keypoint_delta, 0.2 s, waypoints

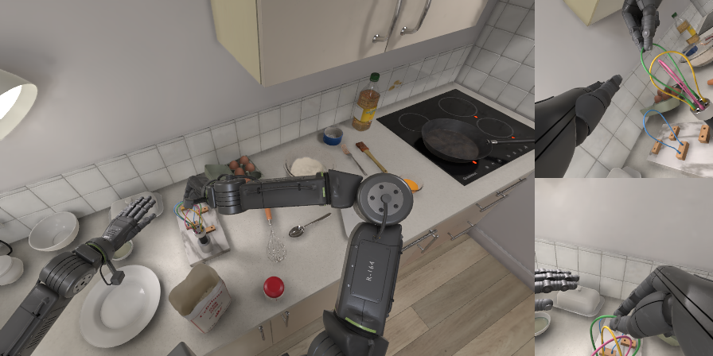R -235 553 411, -59 81 -5, -32 -18 93, 0, tips 13 33 105, 14 45 106, 5 37 60, -8 34 53, -18 33 49. L -355 614 356, 14 88 45, -26 47 -84, 25, tips 47 -87 62, 23 -121 81, 3 -129 86, -15 -122 82, -33 -101 75. Base. Camera 836, -3 75 66, 100 4 0

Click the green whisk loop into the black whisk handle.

R500502500501499500501499500t501504499i500499499m500500500r500500500l500500500 L500500500t499499500i500500499m500500500r500501501l500499498
